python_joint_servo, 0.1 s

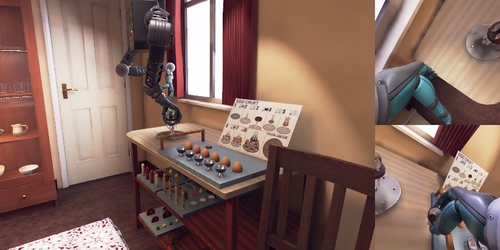R joints -29 72 -68 125 -52 -63 121, 85 -292 149, -1 0 -100, 99 -14 -1, 42, tips 15 18 124, 24 75 125, 6 75 125, -10 41 60. L joints -39 19 -7 138 9 -104 12, 143 242 243, -70 11 -71, -71 5 70, 96, tips 15 12 123, 21 -106 124, 4 -106 125, -13 -107 122. Torso joints 674. Base. Camera -224 -1690 436, 27 94 -21, 96 -28 -1
right.servo_j([-0.512, 1.253, -1.184, 2.175, -0.899, -1.107, 2.107])
right.gripper.move(0.042)
right.move_thumb(0.015, 0.018, 0.124)
right.move_index(0.024, 0.075, 0.125)
right.move_middle(0.006, 0.075, 0.125)
right.move_ring(-0.010, 0.041, 0.060)
left.servo_j([-0.679, 0.325, -0.125, 2.405, 0.159, -1.817, 0.213])
left.gripper.move(0.096)
left.move_thumb(0.015, 0.012, 0.123)
left.move_index(0.021, -0.106, 0.124)
left.move_middle(0.004, -0.106, 0.125)
left.move_ring(-0.013, -0.107, 0.122)
torso.move(0.674)
base.move(0.000, 0.000, 0.000)

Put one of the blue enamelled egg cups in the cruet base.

right.servo_j([-0.481, 1.055, -1.181, 2.140, -0.845, -1.195, 1.980])
right.gripper.move(0.028)
right.move_thumb(0.015, 0.023, 0.124)
right.move_index(0.024, 0.073, 0.125)
right.move_middle(0.006, 0.074, 0.124)
right.move_ring(-0.010, 0.041, 0.059)
left.servo_j([-0.680, 0.325, -0.124, 2.406, 0.160, -1.817, 0.212])
